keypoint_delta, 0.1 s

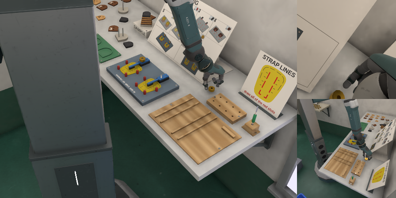R 289 974 1157, 0 100 0, 95 0 33, 23, tips 15 20 125, 15 73 125, 6 43 75. Base. Camera 1823, 1 67 74, 100 -2 0

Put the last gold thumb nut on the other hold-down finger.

R500511500505501502496501499t500500500i500500500m500500500 B500500500
